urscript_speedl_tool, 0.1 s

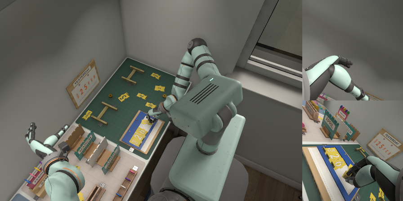R 6 1130 613, -9 99 -13, -99 -7 13, 0, tips 13 32 104, 20 44 105, 5 44 105. L -303 609 311, 1 28 96, 100 1 -2, 81, tips 13 10 103, 18 -89 104, 3 -89 105. Base. Camera 1196, 0 83 55, 100 0 0

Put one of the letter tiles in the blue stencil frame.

speedl(in_tool([0.047, 0.015, 0.054, -0.07, 0.10, 1.01]), a=5) # right
rq_move(255) # right
set_thumb([0.000, 0.000, 0.000]) # right
set_index([0.000, 0.000, 0.000]) # right
set_middle([0.000, 0.000, 0.000]) # right
speedl(in_tool([0.000, 0.000, 0.000, 0.00, 0.00, 0.00]), a=5) # left
rq_move(0) # left
set_thumb([0.000, 0.000, 0.000]) # left
set_index([0.000, 0.000, 0.000]) # left
set_middle([0.000, 0.000, 0.000]) # left
set_base([0.000, 0.000, 0.00])
